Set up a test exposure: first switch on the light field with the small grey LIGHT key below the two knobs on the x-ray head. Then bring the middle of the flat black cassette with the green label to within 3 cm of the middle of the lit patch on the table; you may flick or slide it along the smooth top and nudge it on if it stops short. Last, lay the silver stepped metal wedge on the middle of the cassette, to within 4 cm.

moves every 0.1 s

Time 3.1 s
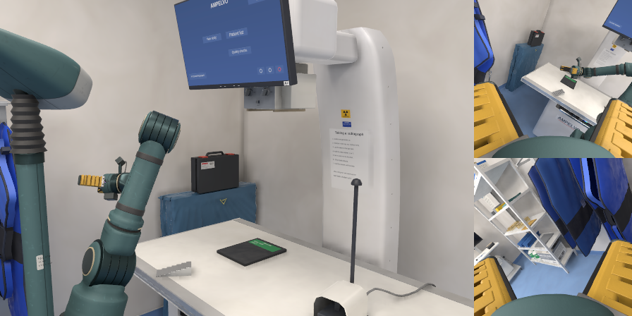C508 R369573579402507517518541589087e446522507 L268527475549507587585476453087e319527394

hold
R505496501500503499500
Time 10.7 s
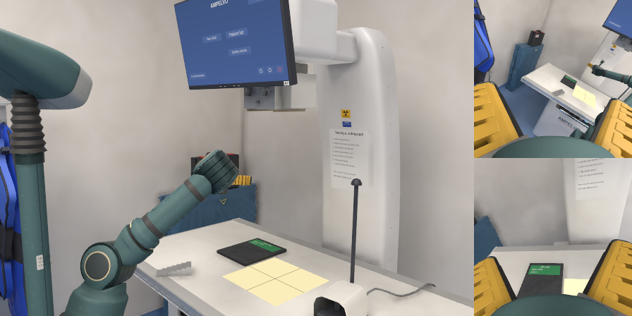C508 R498577620565516574576499435087e483548504 L268527475549507587585476453087e319527394

R499546528488499511500
R500545527488500511500
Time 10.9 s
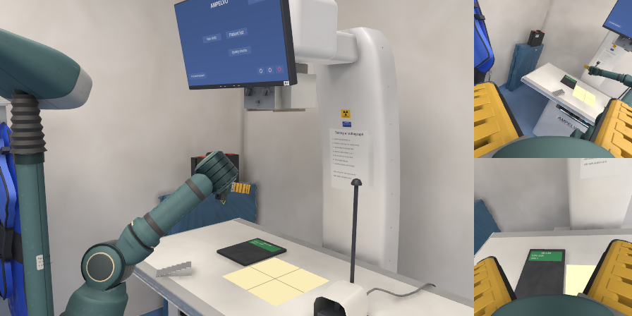C508 R497587626563528573576499435087e483550511 L268527475549507587585476453087e319527394

R500546527488500511500
R499546528488500510500
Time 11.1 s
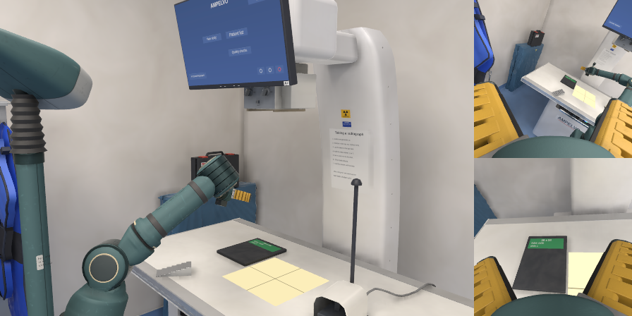C508 R498598632560540570576499435087e484554519 L268527475549507587585476453087e319527394

R500546527488501510500
R500547528488501511500
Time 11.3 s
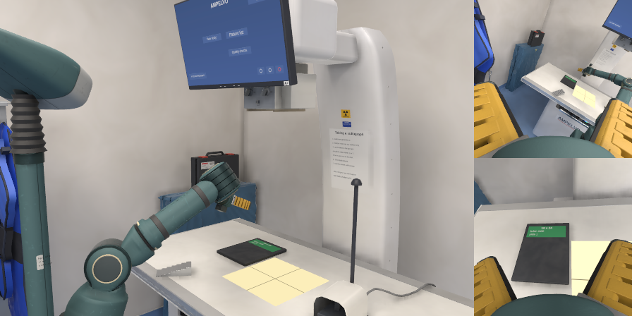C508 R498608638557550565576499434087e485561527 L268527475549507587585476453087e319527394

R500546528489501511500
R500546527489502511500
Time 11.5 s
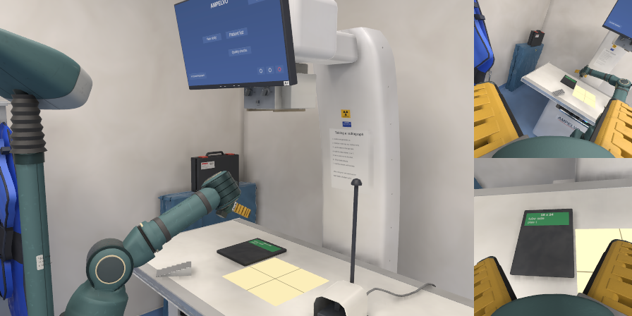C508 R498618645553560560575499434087e485569534 L268527475549507587585476453087e319527394

R500547527489502511500
R499546527489503510500
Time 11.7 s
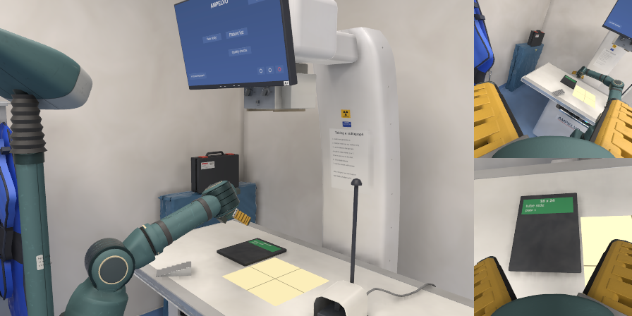C508 R497628651549569554574500433087e484578542 L268527475549507587585476453087e319527394

R500544526490503510500
R500537522492503508500
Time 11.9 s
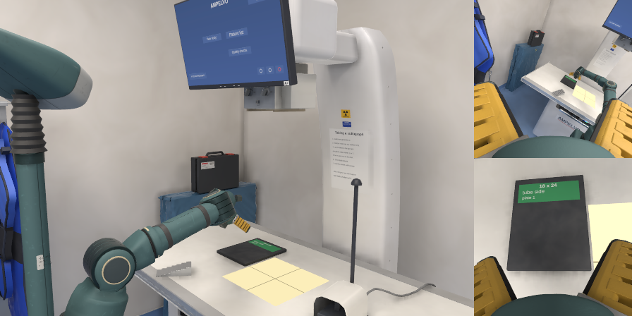C508 R497637657544576547572500431087e480587550 L268527475549507587585476453087e319527394

R500530517493502506500
R500517510496501504500
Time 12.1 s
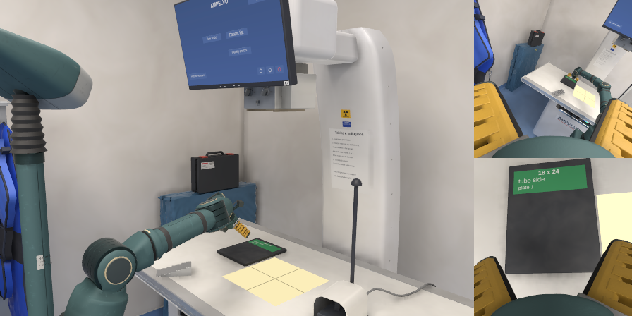C508 R497644661541581541571500430087e476594556 L268527475549507587585476453087e319527394

R500506503
hold
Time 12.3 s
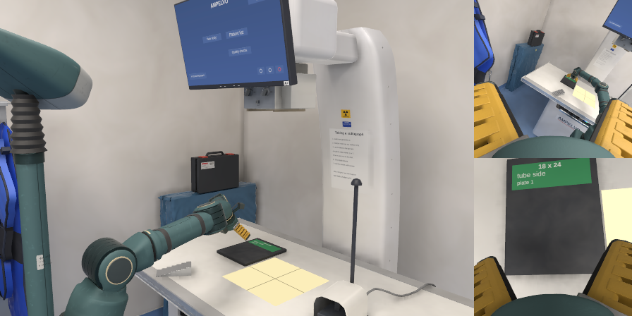C508 R497646661540582540571500430087e475596558 L268527475549507587585476453087e319527394

hold
R501502501
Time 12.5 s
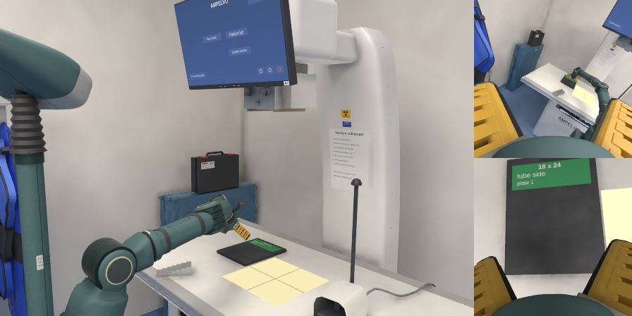C508 R497646661540582541571500430087e475596558 L268527475549507587585476453087e319527394

R503512504500501500500
R505523506
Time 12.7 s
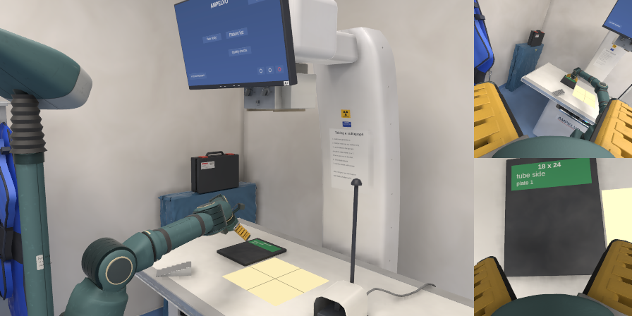C508 R498648662540582540571500429087e474598559 L268527475549507587585476453087e319527394

R508534510500502500500
R509539512
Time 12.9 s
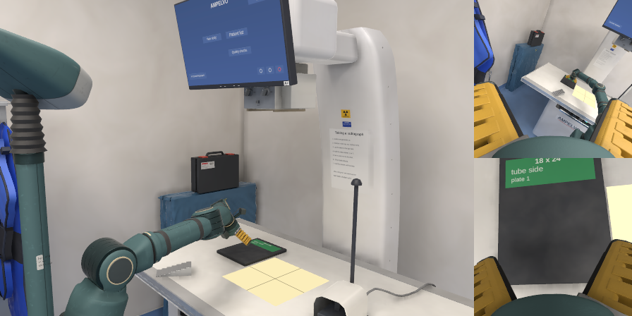C508 R499655664541582540570500428087e472603561 L268527475549507587585476453087e319527394

R507536509500501500500
R504529505
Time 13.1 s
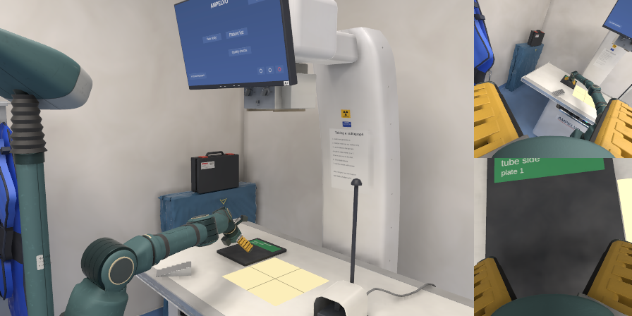C508 R501663666541583539569500428087e467610565 L268527475549507587585476453087e319527394

R502520502
R501515499
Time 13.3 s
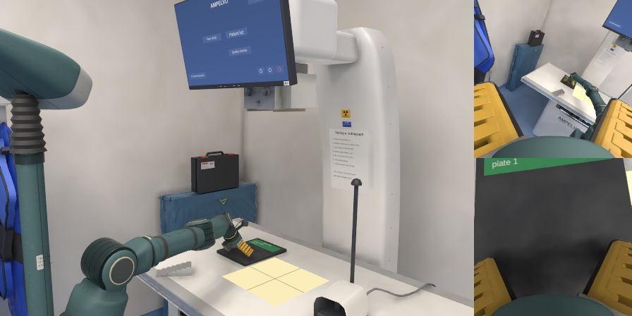C508 R502668667541582539569500428087e465613566 L268527475549507587585476453087e319527394

R503508490
R507507478e530487479
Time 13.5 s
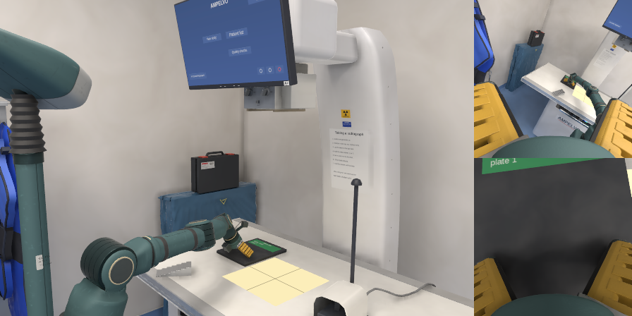C508 R502668665541582540569500428087e467613564 L268527475549507587585476453087e319527394

R513507466499501501500e538482469
R515507457499501502500
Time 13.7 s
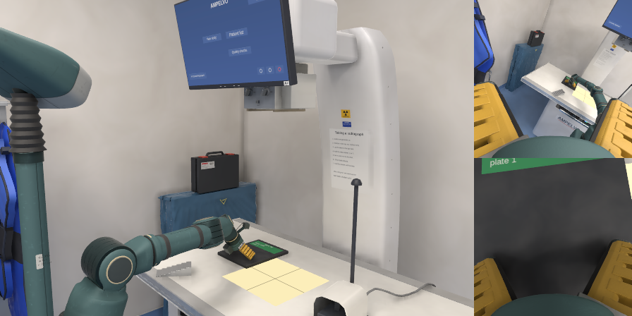C508 R504668659541582539569500428087e475608558 L268527475549507587585476453087e319527394

R515507453
R516507453498500502500
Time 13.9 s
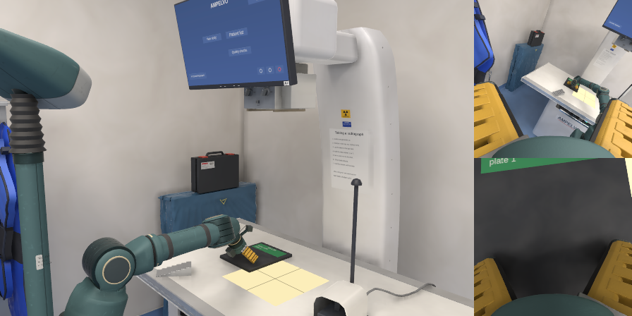C508 R507668649541583539569500428087e484604550 L268527475549507587585476453087e319527394

R516507453
R516507453e524484462
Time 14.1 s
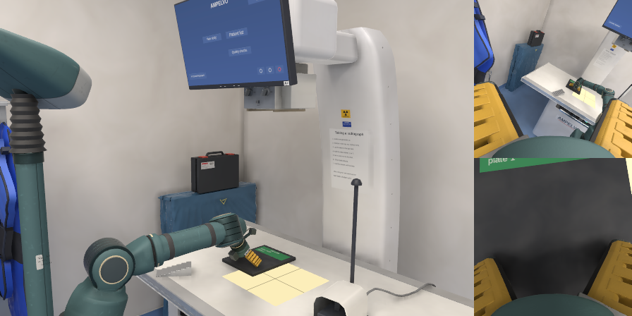C508 R510669640540583538569500428087e490601541 L268527475549507587585476453087e319527394

R516507453499501502500e520483463
R515507454
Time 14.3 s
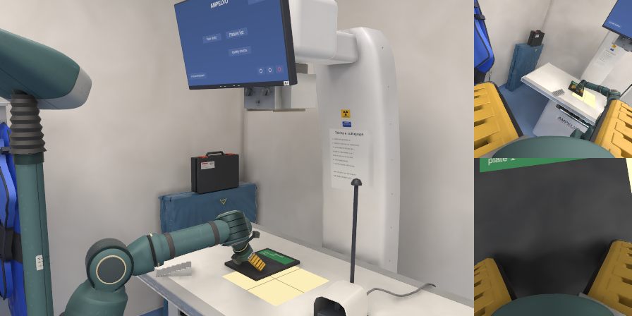C508 R513669630539584538570500428087e494596534 L268527475549507587585476453087e319527394

R515507454498501502500
R516507453
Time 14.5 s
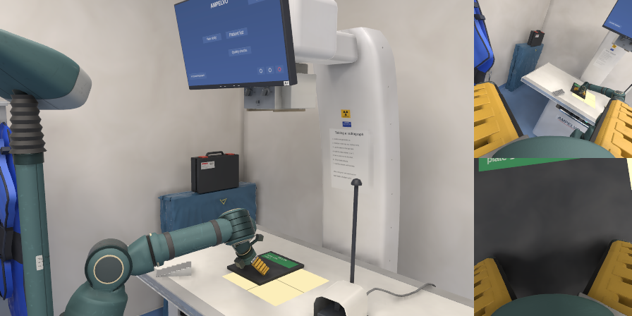C508 R516669621539584537569500428087e497593526 L268527475549507587585476453087e319527394

R516507454
R515507455499501501500
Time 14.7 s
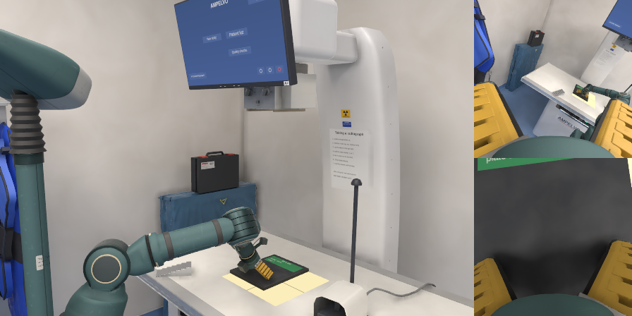C508 R519669611539585537569500428087e500590518 L268527475549507587585476453087e319527394

R511507464499500502500
R509507472
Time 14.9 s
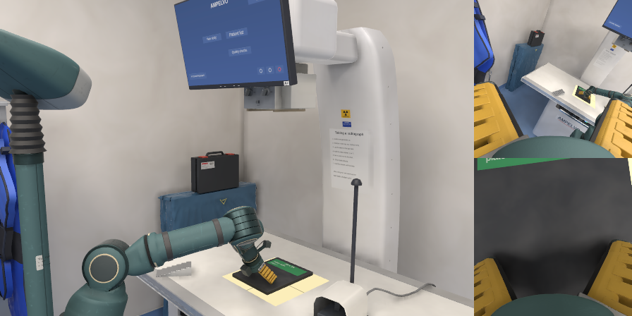C508 R521669604538585537570500428087e501587511 L268527475549507587585476453087e319527394

R506507484499501501500
hold
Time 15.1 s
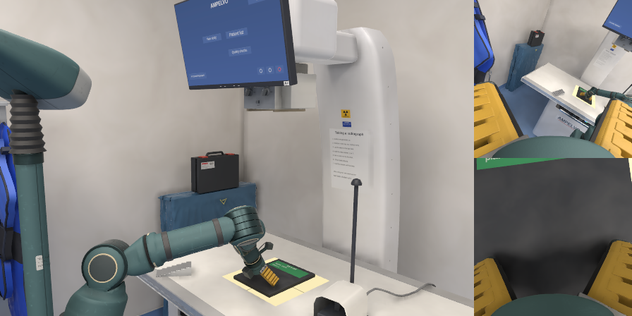C508 R522669600537585536570500428087e501586509 L268527475549507587585476453087e319527394

hold
R501495497
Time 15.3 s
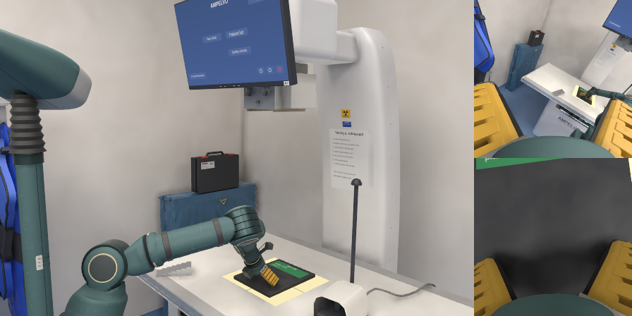C508 R522669600537585536570500428087e501586509 L268527475549507587585476453087e319527394

R498482498
R489466502501502500500
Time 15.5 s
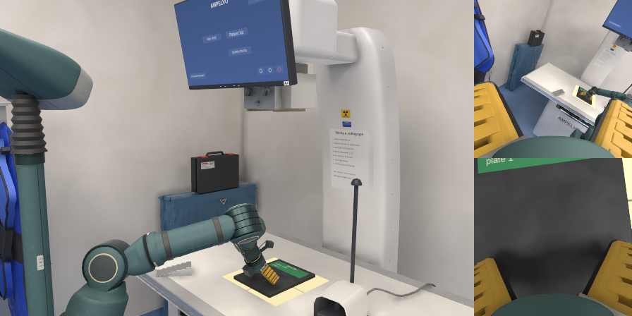C508 R522665600537586535569500428087e501584508 L268527475549507587585476453087e319527394

R477461505500504500500
R466469509500508500500e488473513
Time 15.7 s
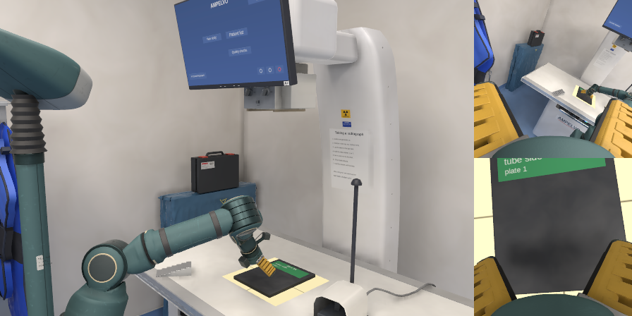C508 R517657601538586535567500426087e499577508 L268527475549507587585476453087e319527394

R457480513500510500500
R452486514499511500500
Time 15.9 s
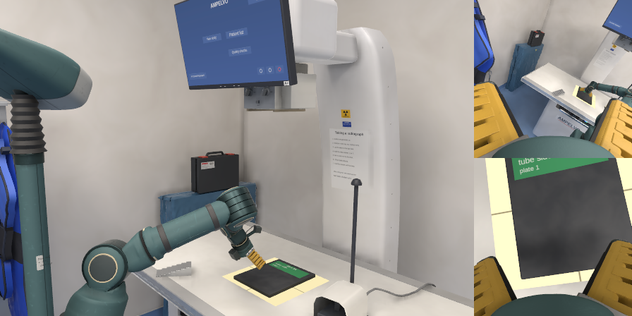C508 R508652603541585532562500421087e496573512 L268527475549507587585476453087e319527394

R450488514499512500500
R451491514500512501500
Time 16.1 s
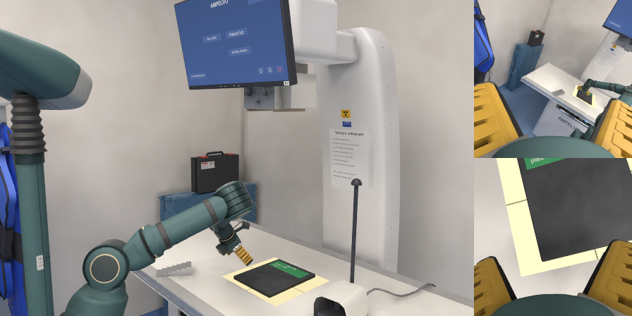C508 R497649606544586528554500416087e493571519 L268527475549507587585476453087e319527394

R450492514500512501500
R450493514500512500500
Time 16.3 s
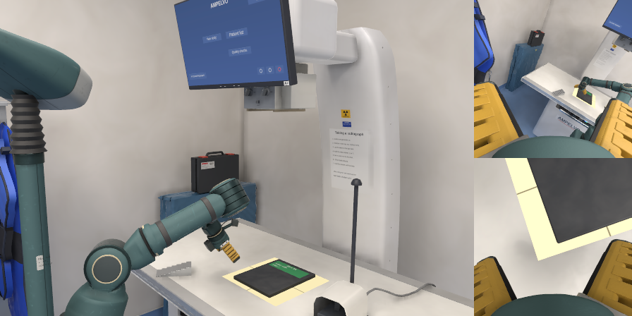C508 R486648609545586524546500411087e491570525 L268527475549507587585476453087e319527394

R450495515500511500500
R451497515499510500500
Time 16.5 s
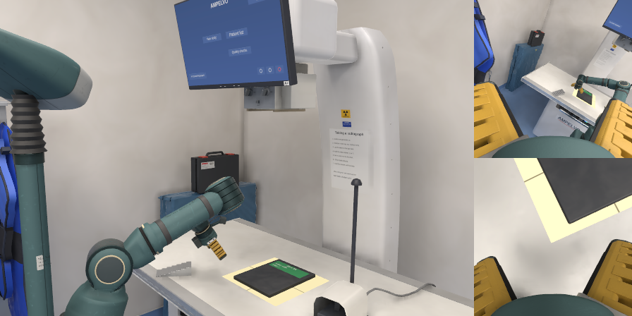C508 R475646612547586520538501408087e487571533 L268527475549507587585476453087e319527394

R451498514499510500500
R449499514500511500500
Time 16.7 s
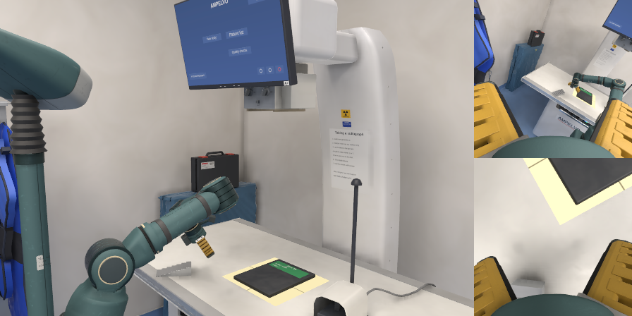C508 R465646615549586516531500405087e482573541 L268527475549507587585476453087e319527394

R449501514500511500500
R453502514500509501500
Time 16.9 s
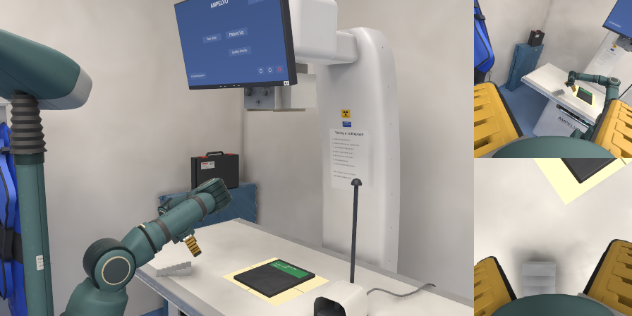C508 R454646618550586512523500403087e477576549 L268527475549507587585476454087e319527394

R454504513500508501500
R464504510500507500500
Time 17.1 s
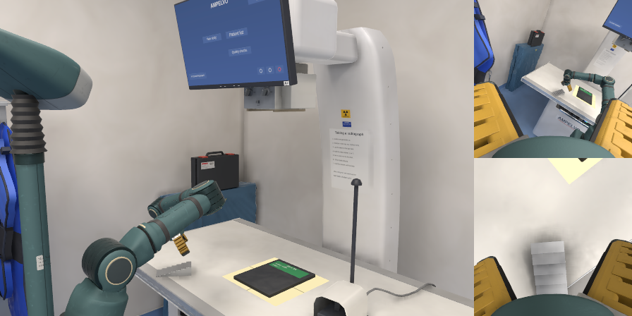C508 R443647621550586509517500401087e471579556 L268527475549507587585476453087e319527394

R474503507500505500500
R486501504
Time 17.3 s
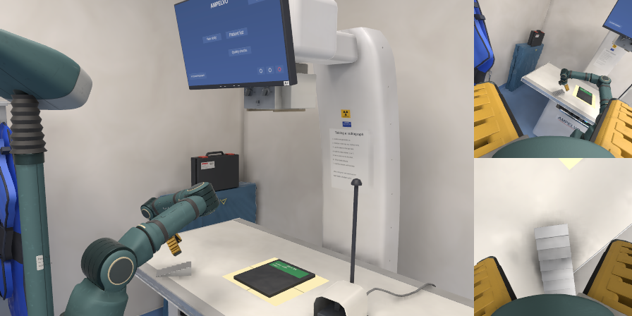C508 R437647623551586507513500401087e467581560 L268527475549507587585476453087e319527394

R496500501500501500500
R500500500
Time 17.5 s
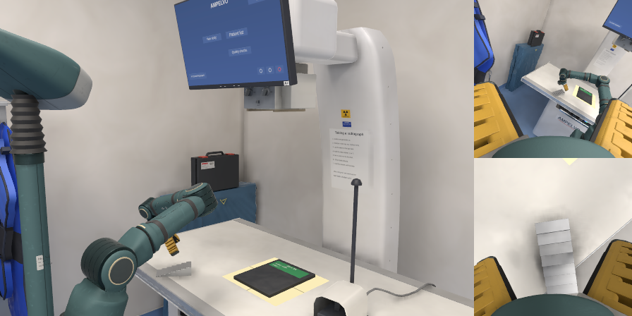C508 R436647623551586506512500401087e467582561 L268527475549507587585476453087e319527394

hold
R501502501
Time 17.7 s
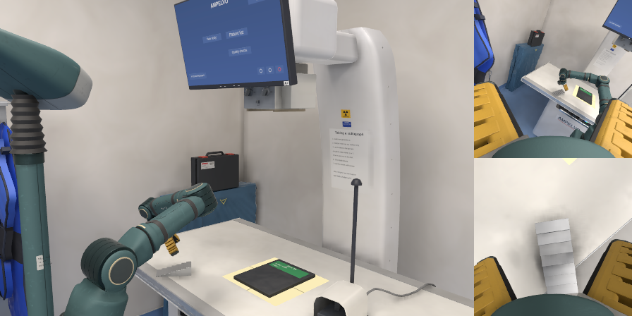C508 R436647623551586506512500401087e467582561 L268527475549507587585476453087e319527394

R505513501
R509525501
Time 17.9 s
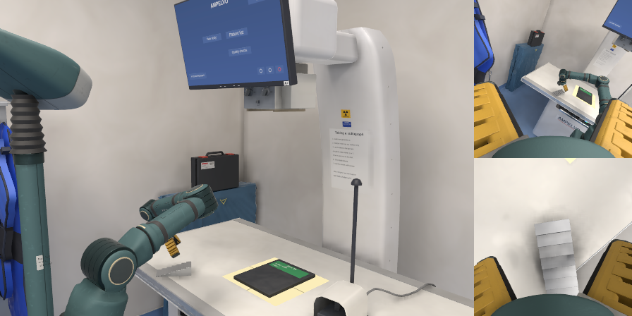C508 R437651624551586506512500401087e467583561 L268527475549507587585476453087e319527394

R511536502
R510540502
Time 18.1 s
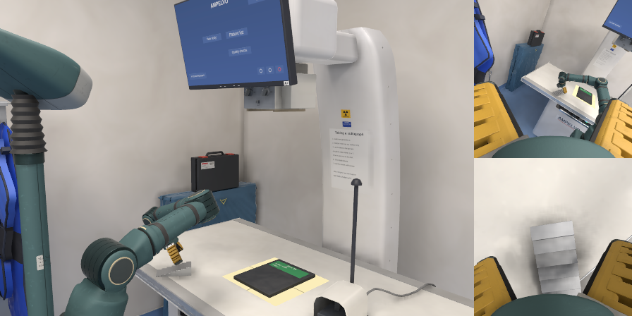C508 R440659624551586506512500401087e468587562 L268527475549507587585476453087e319527394

R506535501e500517504
R502525500e499511503
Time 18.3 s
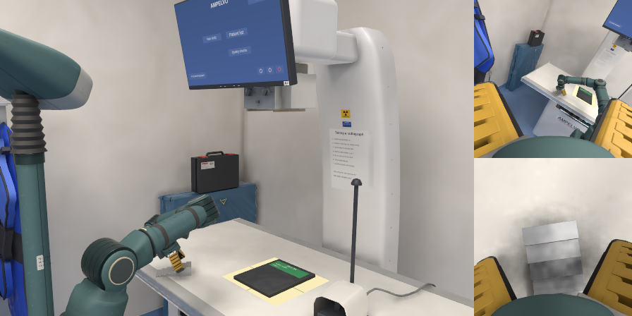C508 R441666624551586506512500401087e468592563 L268527475549507587585476453087e319527394

R500513500e500509502
Re501504500
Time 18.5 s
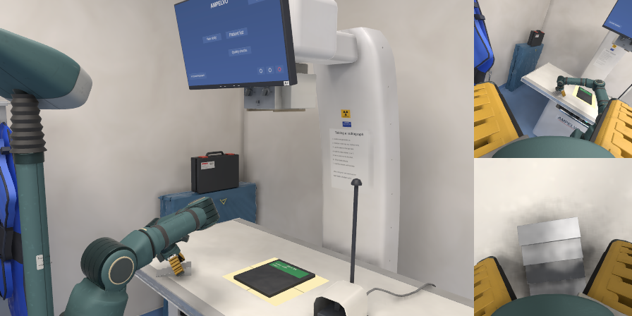C508 R441669624551586506512500401087e468594563 L268527475549507587585476453087e319527394

hold
R500499500500500500460
R500500500500500500460
